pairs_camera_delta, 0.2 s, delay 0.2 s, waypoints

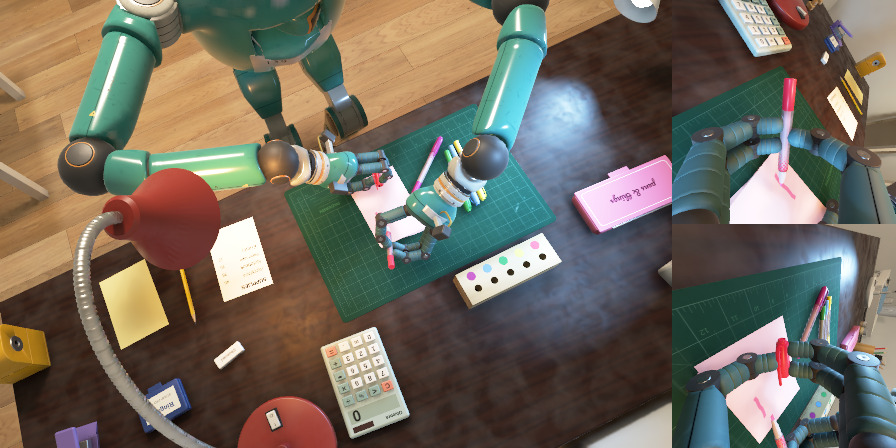R 90 -92 924, 80 5 60, 56 -43 -71, 5, tips 0 -12 128, 12 10 130, -12 10 130. L 95 48 849, -60 66 45, -80 -50 -33, 4, tips 0 12 129, 12 -8 130, -12 -9 130. Base. Camera 1619, -11 -35 -93

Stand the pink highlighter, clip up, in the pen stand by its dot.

R: position x=+14 y=-14 z=-19 rotation rx=-0.7 ry=+1.1 rz=+1.6 grip=-5 thumb thumb_x=+0 thumb_y=+16 thumb_z=-10 index index_x=+0 index_y=-14 index_z=-8 middle middle_x=+0 middle_y=-14 middle_z=-8 | L: position x=+13 y=-34 z=+8 rotation rx=+21.1 ry=-4.2 rz=-7.1 grip=-4 thumb thumb_x=+0 thumb_y=-15 thumb_z=-10 index index_x=+0 index_y=+13 index_z=-8 middle middle_x=+0 middle_y=+13 middle_z=-8 | base forward=-1 left=+0 turn_left=+0.0
